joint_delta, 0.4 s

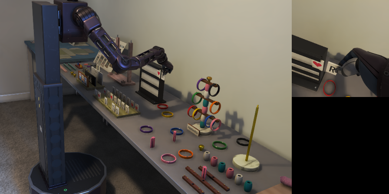R joints 27 32 -17 87 41 -62 27, 579 -215 218, 6 37 -93, 99 -13 1, 0, tips 13 34 105, 14 46 106, 5 37 55, -9 35 49, -18 34 44. Torso joints 784. Base. Camera -499 -1739 738, 49 80 -35, 86 -51 6

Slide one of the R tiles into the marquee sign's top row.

R498497499510492495509500t501508498i501492498m500500500r500500500l500500500 B500500500
